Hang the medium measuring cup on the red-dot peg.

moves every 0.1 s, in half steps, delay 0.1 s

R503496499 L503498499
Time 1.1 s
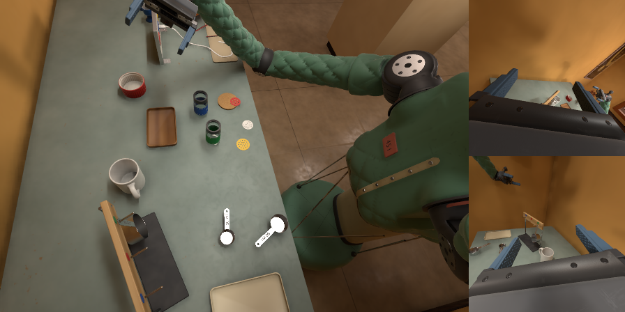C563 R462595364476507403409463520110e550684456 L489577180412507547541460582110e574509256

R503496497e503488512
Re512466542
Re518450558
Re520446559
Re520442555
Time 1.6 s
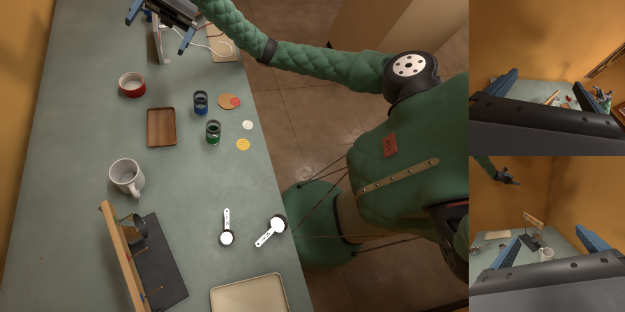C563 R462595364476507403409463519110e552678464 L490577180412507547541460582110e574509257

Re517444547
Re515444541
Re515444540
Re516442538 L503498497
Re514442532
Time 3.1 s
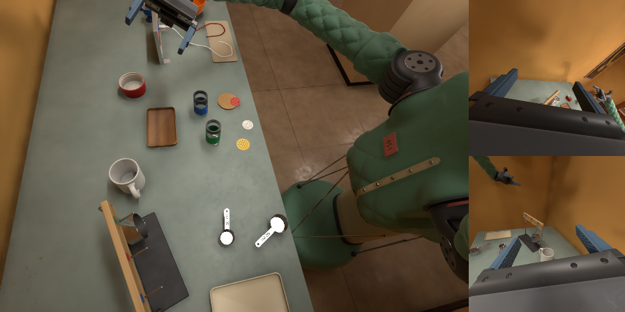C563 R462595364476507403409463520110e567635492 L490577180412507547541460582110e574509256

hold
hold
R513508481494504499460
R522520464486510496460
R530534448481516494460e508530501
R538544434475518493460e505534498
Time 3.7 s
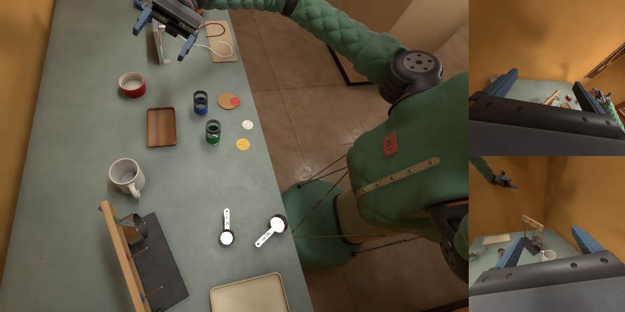C563 R465600358470499405410467529074e569638493 L490577180412507547541460582110e574509256

R546556420473522492476e501540494
R551564413473524492500e492536488
R558566408476524489500
R561566411483522488500e468458484
R559558421493522486500e460450478
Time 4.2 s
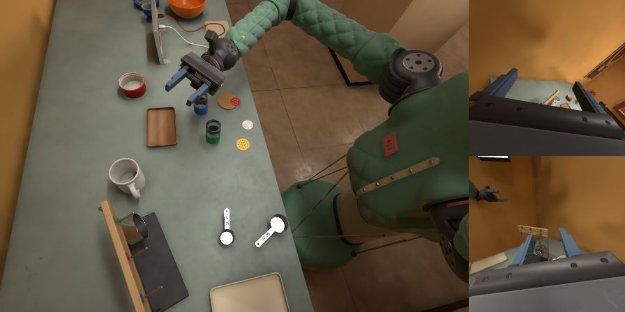C563 R479617335450482415416484552050e567637492 L490577180412507547541460582110e574509256

R556558427501520483500e453466468 L503498497
R558556429510520478500e445466461
R562560429517518471500e438450453
R568560430526518466500e430438441 Le492510499
R574556432532516462500e424428429 Le490504498
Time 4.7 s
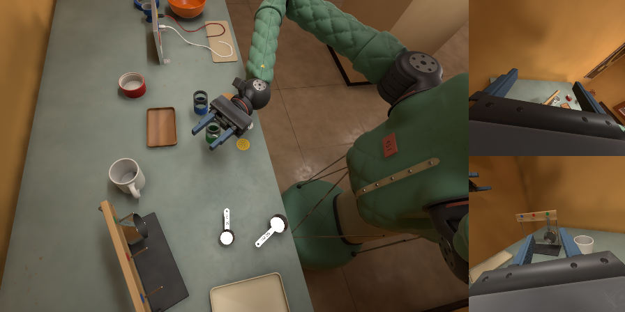C563 R494633317434503425425495566050e553625481 L490577180412507547541460582110e574509257

R582556433538514458500e421408417
R583554441541512457500
R587548447541510457500
R592544449541508457500
R595540452537504460500
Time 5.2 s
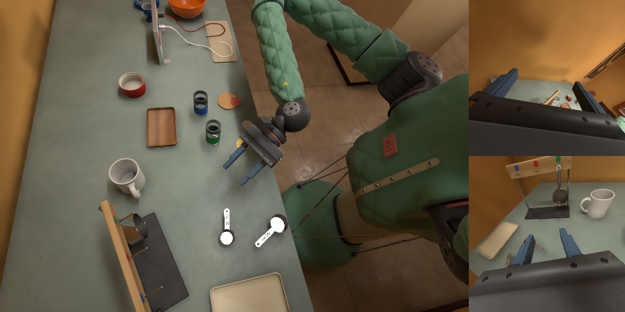C563 R517648301438552442431499572050e533599455 L490577180412507547541460582110e574509257

R595536452533502464500
R594534452528500471500
R590536450521500477500
R577540449514500482500
R560546448509498489500
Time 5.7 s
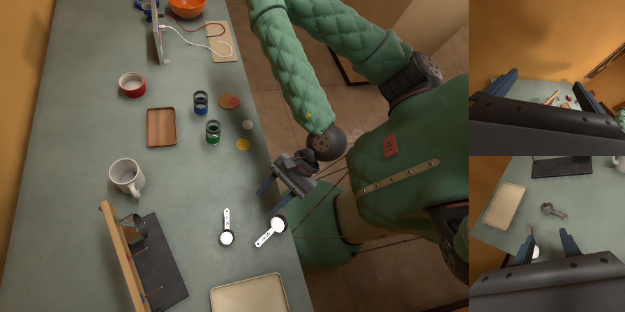C563 R540658288453577457431499573050e521587425 L490577179412507547541460582110e574509257

R541548452505498493500
R526544461502498496500
R516534470
R510524478
R506514487
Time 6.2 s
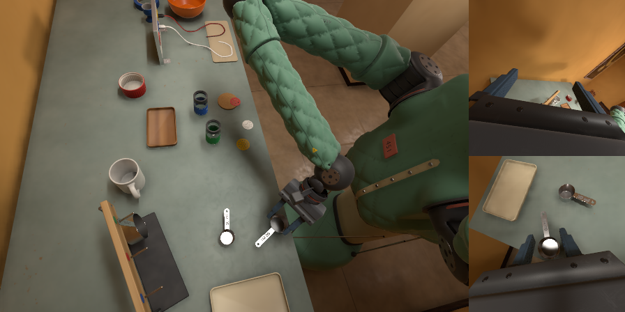C563 R546669278457580459430499572050e515593409 L490577179412507547541460582110e574509257

hold
hold
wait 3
R503496503
hold
R503496503
